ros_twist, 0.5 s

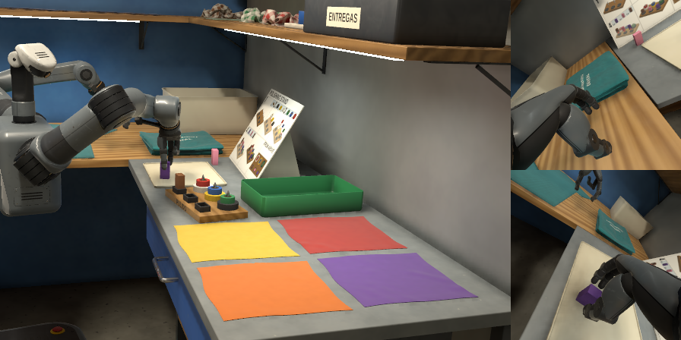R 470 -35 56, 0 1 -100, 43 90 1, 42, tips 17 17 124, 26 75 125, 6 76 125, -13 40 67. L 421 398 102, 1 0 -100, -100 -5 -1, 65, tips 17 -6 124, 27 -87 124, 6 -88 124, -13 -40 67. Base. Camera -193 -1966 549, 44 86 -24, 89 -44 5

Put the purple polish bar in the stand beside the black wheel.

right_twist: {linear: {x: 0.000, y: 0.000, z: -0.003}, angular: {x: 0.00, y: 0.00, z: 0.00}}
right_gripper: {position: 0.033}
right_thumb: {thumb_x: 0.000, thumb_y: 0.012, thumb_z: 0.000}
right_index: {index_x: -0.002, index_y: -0.012, index_z: 0.000}
right_middle: {middle_x: 0.000, middle_y: -0.009, middle_z: 0.000}
right_ring: {ring_x: 0.000, ring_y: 0.000, ring_z: 0.000}
left_twist: {linear: {x: 0.000, y: 0.000, z: 0.000}, angular: {x: 0.00, y: 0.00, z: 0.00}}
left_gripper: {position: 0.064}
left_thumb: {thumb_x: 0.000, thumb_y: 0.000, thumb_z: 0.000}
left_index: {index_x: 0.000, index_y: 0.000, index_z: 0.000}
left_middle: {middle_x: 0.000, middle_y: 0.000, middle_z: 0.000}
left_ring: {ring_x: 0.000, ring_y: 0.000, ring_z: 0.000}
cmd_vel: {linear: {x: 0.000, y: 0.000}, angular: {z: 0.000}}
